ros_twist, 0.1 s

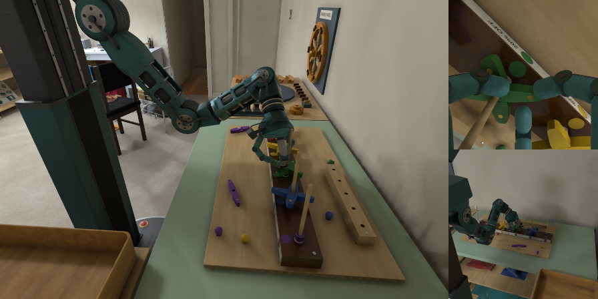R 561 -79 70, 12 -14 -98, -23 96 -16, 29, tips 0 -25 136, 18 10 136, -20 12 136. Base. Camera 476 -694 476, -10 85 -51, 99 11 -1

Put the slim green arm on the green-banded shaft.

twist: {linear: {x: -0.001, y: 0.000, z: 0.006}, angular: {x: 0.00, y: 0.00, z: 0.00}}
gripper: {position: 0.030}
thumb: {thumb_x: 0.000, thumb_y: 0.016, thumb_z: -0.003}
index: {index_x: 0.010, index_y: 0.004, index_z: 0.001}
middle: {middle_x: 0.000, middle_y: 0.000, middle_z: 0.000}
cmd_vel: {linear: {x: 0.000, y: 0.000}, angular: {z: 0.00}}
